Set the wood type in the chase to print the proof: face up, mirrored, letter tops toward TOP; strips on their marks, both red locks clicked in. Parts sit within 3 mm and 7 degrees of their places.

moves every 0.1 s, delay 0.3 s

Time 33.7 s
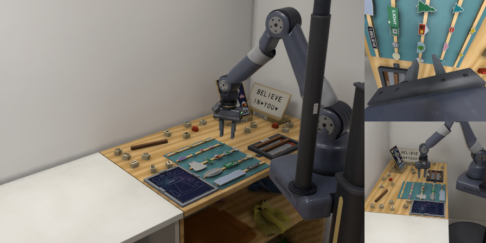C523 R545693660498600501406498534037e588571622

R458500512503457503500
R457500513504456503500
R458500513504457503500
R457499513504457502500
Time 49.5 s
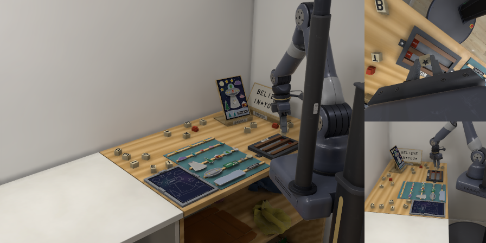C523 R607693671511599488505487401028e615567633

R482510476494475503500
R493514486497487502500
R499510494
R500503498
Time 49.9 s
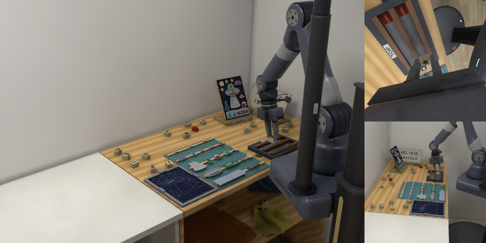C523 R594695657515598484557478421028e607566627

hold
hold
hold
hold
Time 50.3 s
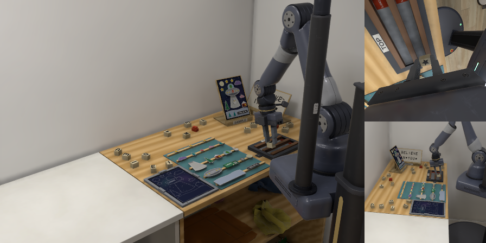C523 R593698654515597483563478425028e604567629

R501500501
hold
hold
R501500500
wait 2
R500499501500500501500
R500500502
R500504501
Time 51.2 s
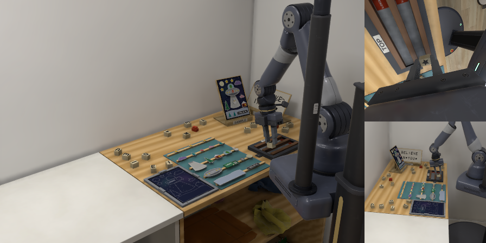C523 R593699655515597483562478425028e604567629

R500509500
R500509500
R500507500
R500504501
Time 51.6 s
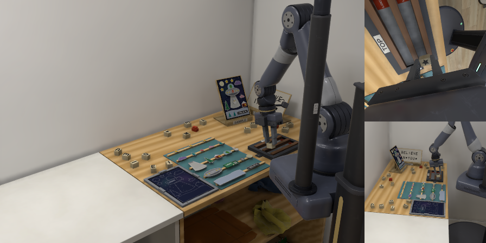C523 R593700655514598483562478425028e604568630

R499501502500500501500
R499500501501500502500
R500500500503500503500
R502502498507501505500
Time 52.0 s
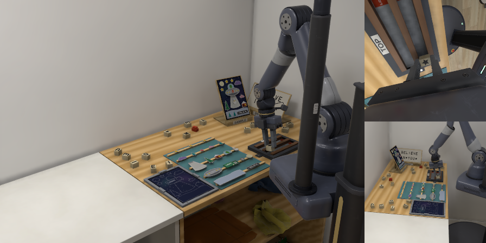C523 R592703656514598483563478425028e602570632

R502504498510501508500
R501505497510500509500
R500504496509500507500
R500505497505500504500
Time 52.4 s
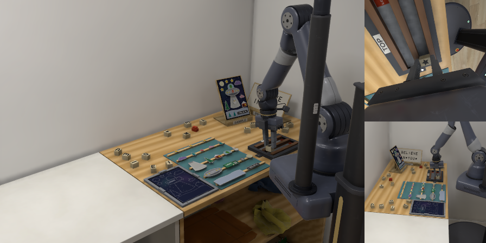C523 R592704655508599490563487424028e603569631

R500505498
R501504499
hold
R501500499
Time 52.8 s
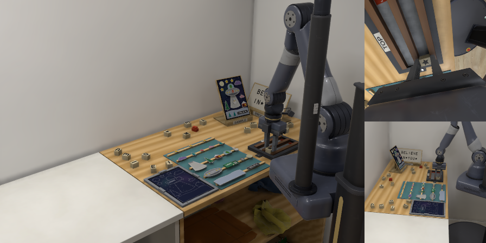C523 R592706654499600500564501423028e605567629

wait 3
R501501499
hold
hold
R501500499
R501499499
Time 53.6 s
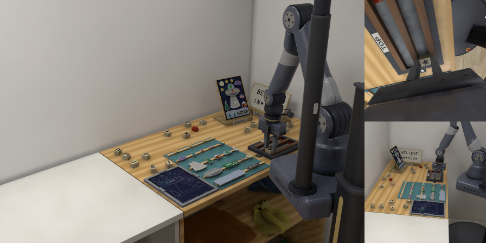C523 R592707654499600500564501423028e605568631

hold
hold
R501499499500500500510
R501499499500500500509
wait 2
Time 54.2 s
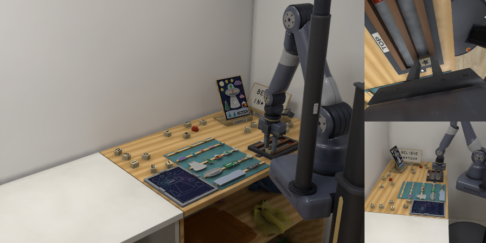C523 R592706654499600500564501423028e605568630

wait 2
R500490500
R498479499
R486471495500502500500
R472469492500504500500
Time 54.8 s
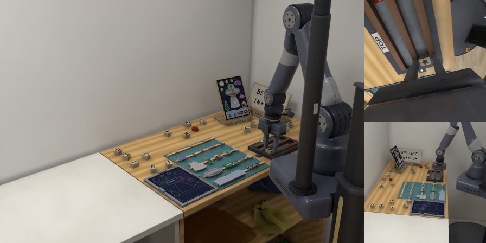C523 R592706654499600500564501423037e605568630

R457479488500506500500
R448493486500507500500
R443500485499507500500
R442501484499507500500
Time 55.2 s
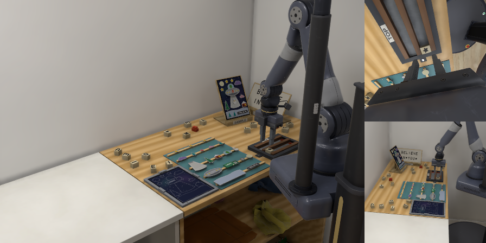C523 R586695652499600500561501421037e607562619

R442501484500508500500
R443500484500508501500
R442500484500508501500
R443500485499507500500
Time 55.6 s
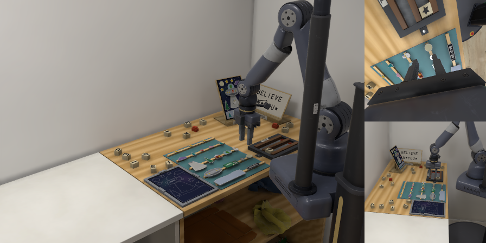C523 R562693646500600500553500415037e596564615

R442501484499507500500
R442501484500508501500
R443500484500508501500
R444499485500507501500
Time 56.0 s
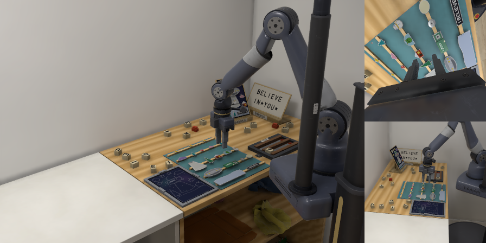C523 R537693640500600500543500410037e583569612

R444500485500507500500
R444500485500508500500
R442500485500508501500
R443500485500507501500
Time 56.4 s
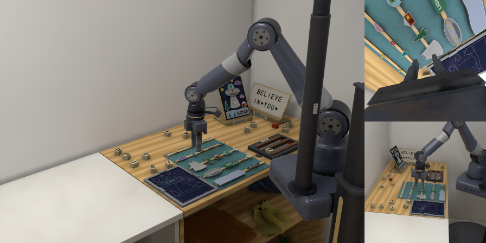C523 R512693633500600500532500405037e570578609

R447504485500507501500
R453509487500506501500
R470515492500504501500
R488517497
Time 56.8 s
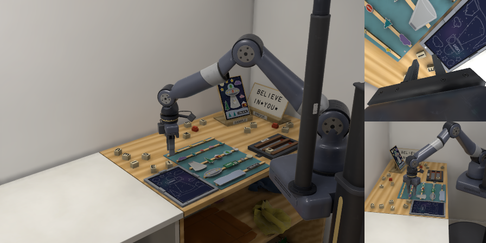C523 R487694627501600500521500402037e556591606

R498511500
R500504500
R501500500500500500500
R501499500
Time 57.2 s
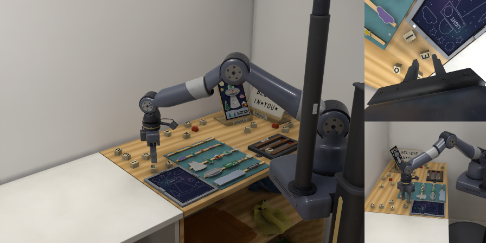C523 R473699623500600500515500401037e547605605

hold
R501500500
R500507499
R500514499500499500500
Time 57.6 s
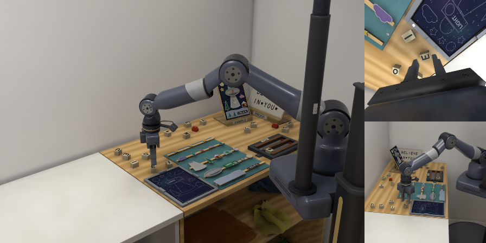C523 R473701623500600500515500401037e547606605

R500516499
R501514500
R501507500
R501502500
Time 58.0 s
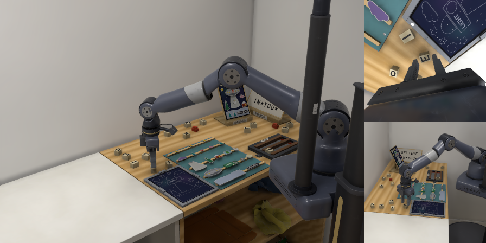C523 R472705623500600500516500401037e546608605

hold
hold
R501499499500500501483
hold
R501499500500500500500
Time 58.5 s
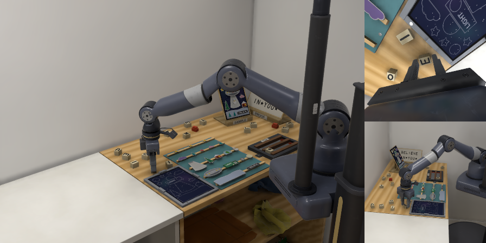C523 R472708623500600500516500401037e545610605

hold
hold
hold
R501489500
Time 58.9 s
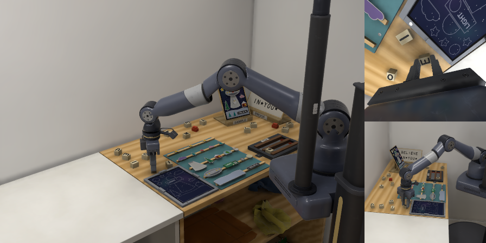C523 R472708623500600500516500401028e545610605

R503478500500501500500
R512467503500507501500
R523463508501515501500
R539472514501525501500
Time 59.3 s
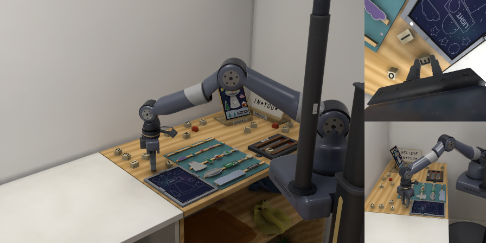C523 R472705623500600500516500401028e546609605

R551488518501533502500
R556498519502536503500
R556499519502536502500
R556499519501536502500
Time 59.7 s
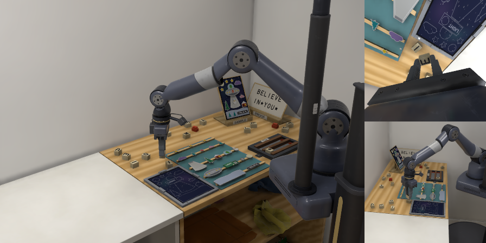C523 R485693627498600502487501401028e554594606

R557499520501537503500
R556499519501537504500
R557499519500537504500
R557499519500537505500
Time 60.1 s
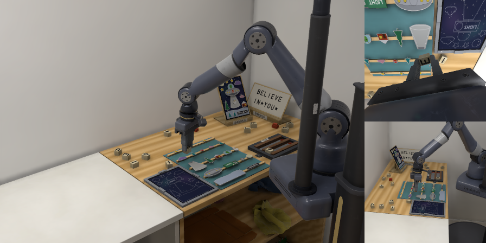C523 R508693636495600506438501422028e568579609

R556499519500536505500
R557499520499536505500
R557499520499537505500
R555500519499536505500
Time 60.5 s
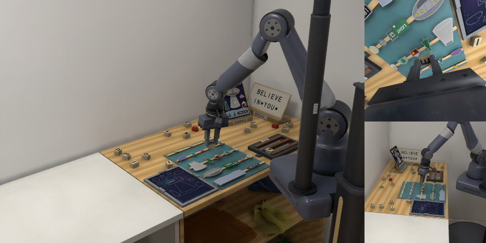C523 R533693644492599509406495466028e581570611

R556500519499536506500
R557499520499536507500
R555499519498535507500
R552502519498534506500
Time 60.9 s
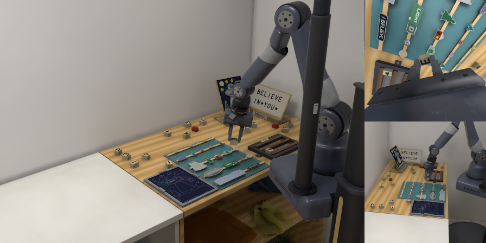C523 R557693652489599512403487520028e594564614

R548505518498531506500
R530510513499520504500
R513514508500509501500
R504511504500503500500
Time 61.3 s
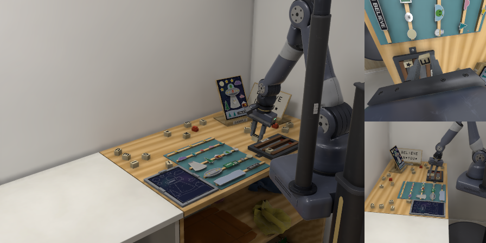C523 R580694660486598516428479566028e607561618

hold
hold
hold
hold
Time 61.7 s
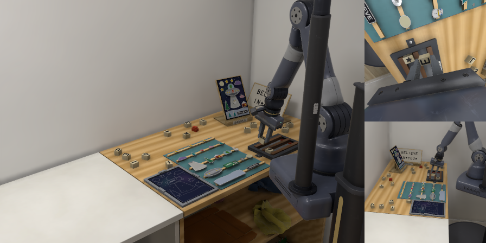C523 R586698663485597517438477575028e609563624

hold
R499500500
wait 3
R499500499499500501500
R498501499499499502500
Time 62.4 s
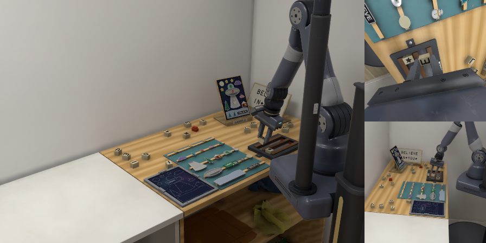C523 R585698663485597517438477575028e608564624

R498505500
R500509500
R501509499
R501507499
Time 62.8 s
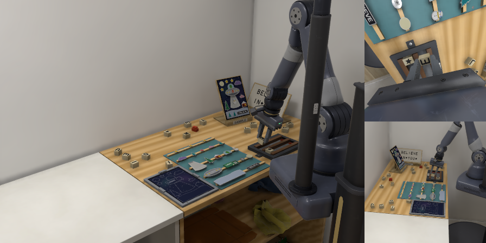C523 R585699663484597516437477575028e608564624

R502504498
R503501497
R502500498499500500500
R501501499497500498500
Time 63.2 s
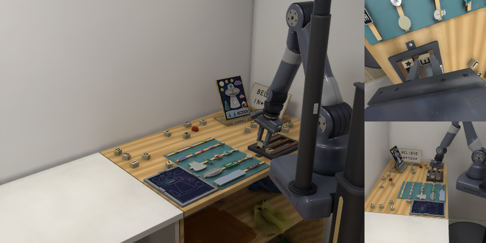C523 R585703663484597516437477575028e607566628

R499503499493500495500
R498504500490500492500
R498506500489500491500
R498507499491500492500
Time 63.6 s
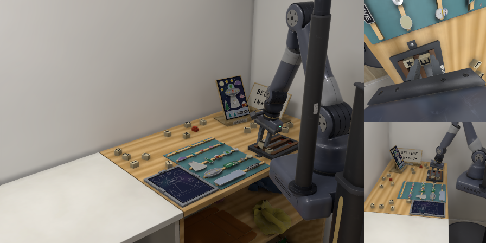C523 R585703662486598513437480575028e607566628

R498506499495500496500
R499505499
hold
R500501499500500500500
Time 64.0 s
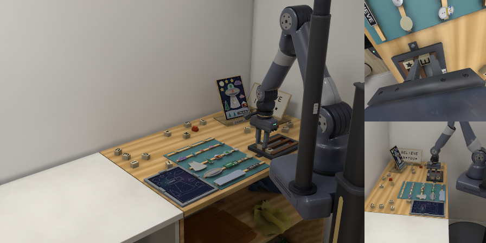C523 R584705662497600500436499577028e602570632

hold
hold
R500500499
hold
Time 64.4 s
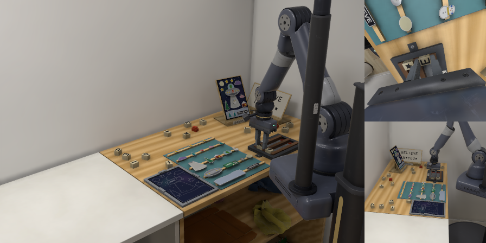C523 R584707662498600499436499577028e601571633

R500501499
hold
hold
R500499499
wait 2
R500499499500500501510
R500499499500500501509
hold
R500499500500500500500
hold
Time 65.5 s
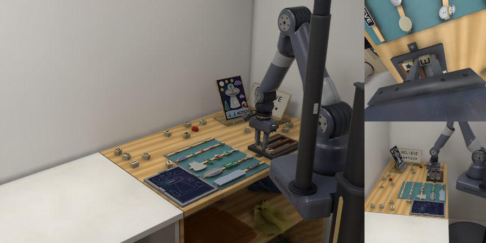C523 R584707662498600499436499577034e601571633

hold
hold
hold
hold
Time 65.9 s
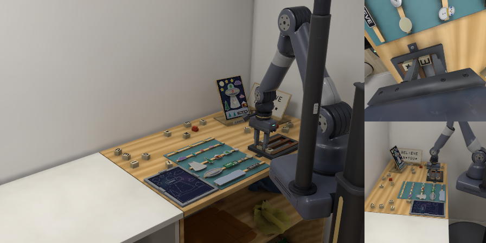C523 R583707662498600499436499577037e601571633

R502500499
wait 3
R501489500
R503477502500499500500
R511469513501492500500
R520469526502484501500
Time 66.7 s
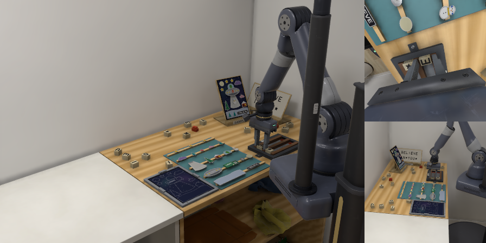C523 R584707662498600499436499577037e601571633

R530480538503478501500
R535493546504473500500
R537499550505470500500
R538500551505470499500
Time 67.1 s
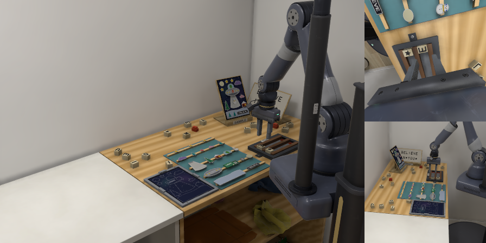C523 R588695668497600500427498569037e609565627

R538500550505471499500
R538501550505470499500
R537501549505470498500
R537501550505470498500
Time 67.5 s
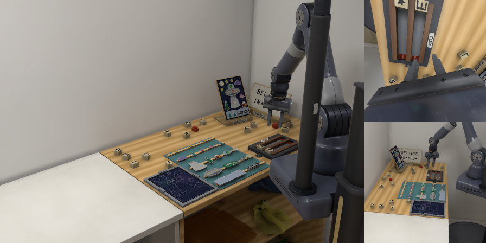C523 R604693688496600505406495533037e617568635

R534503547505472498500
R531507543505475497500
R520514528504484498500
R509518514502492499500
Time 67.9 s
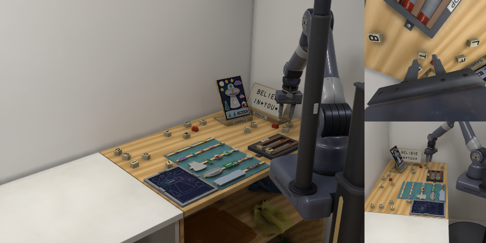C523 R620693710495599509401496489037e625575646

R501512504
hold
hold
hold
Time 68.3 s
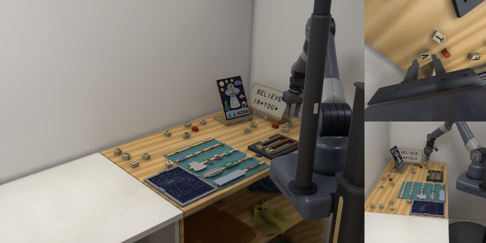C523 R629699723495599512407499464037e630583654

hold
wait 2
R500499499
hold
hold
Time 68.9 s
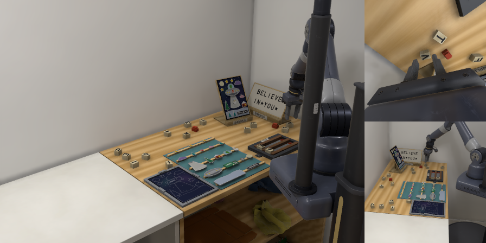C523 R629700724495599513407500464037e630584655

R499507500
R499515501
R499518502
R500514501
R500508500
hold
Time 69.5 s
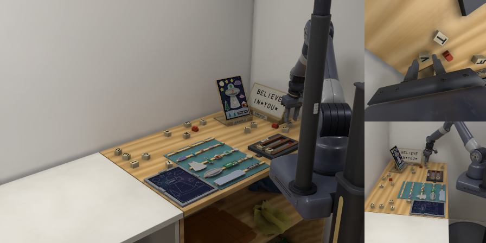C523 R629704724495599513407500464037e630586656

hold
hold
R500499499501500500483
hold
hold
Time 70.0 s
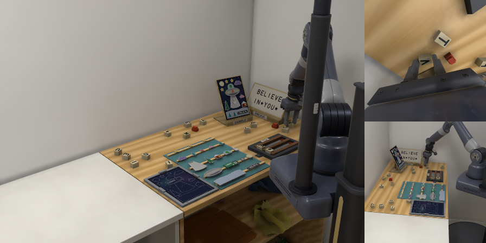C523 R629707725495599513407500464037e630589659

hold
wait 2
R501493498
R501485497
R502475496
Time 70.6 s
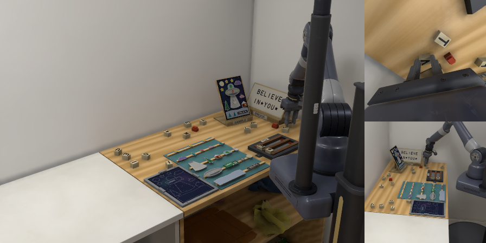C523 R629707724495599513407500464028e629588658

R502468496
R502472496
R501480497
R501491498
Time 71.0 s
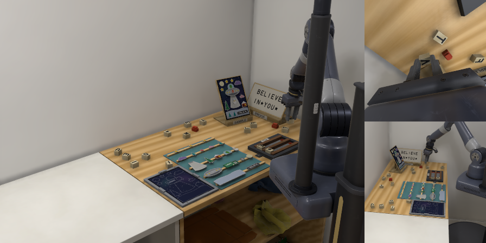C523 R629700723495599514407500464028e630585655

hold
hold
hold
hold
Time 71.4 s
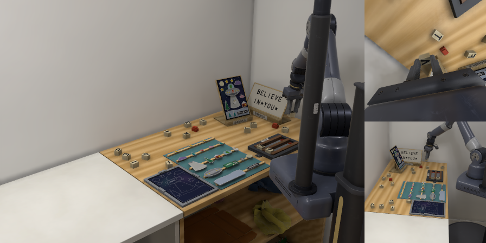C523 R629693723495599513407500464028e630580651

R500499499
B497506500
B492515500
B486526500
B481537499
B477545499
B474550499
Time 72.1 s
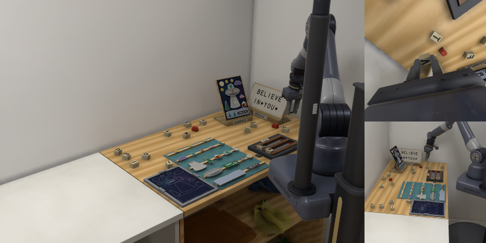C523 R627693721495599513407500464028e627580649

B471554500
B470557500
B470557499
B471555499
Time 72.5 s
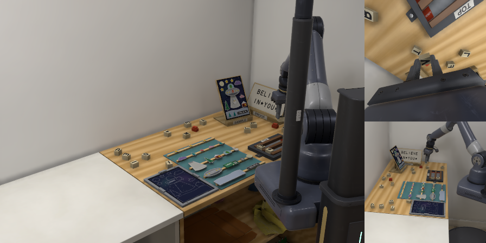C523 R612693707495599513407500464028e612580635

B474550499
B477544500
B482535500
B487524500
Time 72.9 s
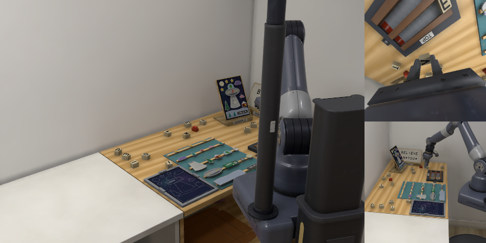C523 R591693689495599513407500464028e591580617

B492514499
hold
hold
hold
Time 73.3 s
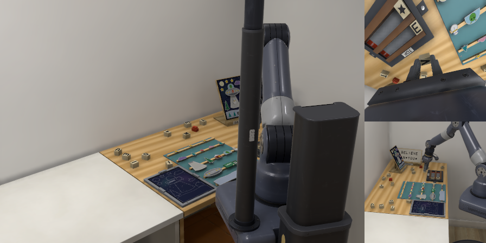C523 R577693677495599514407500464028e578580606

hold
hold
R502499497500491500500
R505499495501481500500
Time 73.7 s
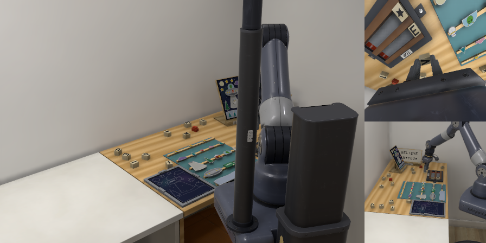C523 R577693677495599513407500464028e577580605

R508499493502470499500
R510500491503461499500
R510500490504457499500
R510499490504456499500
